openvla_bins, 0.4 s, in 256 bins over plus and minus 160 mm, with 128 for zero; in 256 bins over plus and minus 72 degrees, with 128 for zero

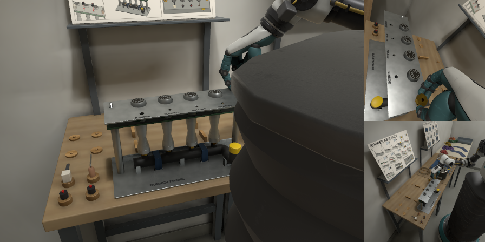R 138 -86 626, 2 90 43, -92 -15 35, 18, tips 13 30 124, 24 64 125, 6 63 125, -10 40 60, -21 40 54. Base. Camera 393, -2 -90 -44

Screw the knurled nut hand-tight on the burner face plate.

128 128 127 129 172 149 14 126 120 131 128 132 129 128 131 129 128 128 128 128 129 127 128 128 128
